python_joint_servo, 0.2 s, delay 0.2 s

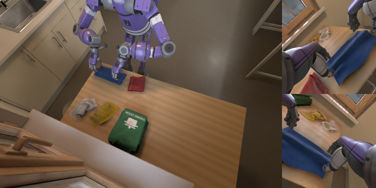R joints 57 38 -54 130 18 -96 64, 433 -102 886, 0 0 -100, 100 -2 0, 49, tips 15 14 125, 21 79 126, 4 78 126, -13 80 122. L joints 73 47 -70 128 31 -76 57, 440 86 888, 0 0 -100, -94 33 0, 44, tips 15 -18 124, 21 -76 125, 4 -78 126, -12 -79 122. Torso joints 442. Base. Camera 923 561 1816, -37 -24 -90, -39 92 -8
right.servo_j([0.998, 0.671, -0.934, 2.276, 0.309, -1.672, 1.110])
right.gripper.move(0.049)
right.move_thumb(0.015, 0.014, 0.125)
right.move_index(0.021, 0.079, 0.126)
right.move_middle(0.004, 0.078, 0.126)
right.move_ring(-0.013, 0.080, 0.122)
left.servo_j([1.283, 0.825, -1.216, 2.234, 0.543, -1.323, 0.988])
left.gripper.move(0.044)
left.move_thumb(0.015, -0.018, 0.124)
left.move_index(0.021, -0.076, 0.125)
left.move_middle(0.004, -0.078, 0.126)
left.move_ring(-0.012, -0.079, 0.122)
torso.move(0.442)
base.move(0.000, 0.000, 0.000)

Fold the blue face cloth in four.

right.servo_j([1.011, 0.659, -0.937, 2.245, 0.318, -1.648, 1.085])
right.gripper.move(0.019)
right.move_thumb(0.015, 0.030, 0.125)
right.move_index(0.021, 0.060, 0.126)
right.move_middle(0.004, 0.064, 0.126)
right.move_ring(-0.013, 0.061, 0.121)
left.servo_j([1.318, 0.905, -1.225, 2.189, 0.738, -1.094, 0.670])
left.gripper.move(0.026)
left.move_thumb(0.015, -0.023, 0.124)
left.move_index(0.021, -0.069, 0.125)
left.move_middle(0.004, -0.069, 0.126)
left.move_ring(-0.012, -0.070, 0.122)
